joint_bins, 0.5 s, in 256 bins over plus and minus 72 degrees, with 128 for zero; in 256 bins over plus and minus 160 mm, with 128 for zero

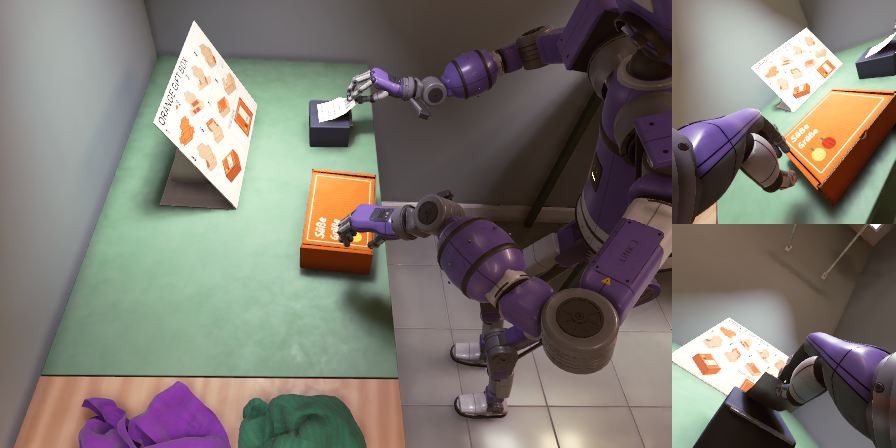R joints 25 59 -33 89 -103 -29 161, 559 -358 931, 84 10 -54, 53 6 84, 0, tips 15 41 123, 21 51 126, 4 53 124, -12 47 121. L joints 83 57 -84 116 33 -46 58, 512 135 941, 16 -11 -98, -92 34 -19, 28, tips 15 -25 124, 21 -69 125, 4 -69 125, -13 -69 122. Torso joints 479. Base. Camera 565 798 1773, 0 -64 -77, -100 -8 6

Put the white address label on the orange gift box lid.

119 131 146 150 165 139 89 0 128 127 128 128 128 128 128 128 128 128 128 128 128 128 128 128 128 128 128 76 128 128 128 128 128 128 128 128 128 128 128 128 128 128 128 128
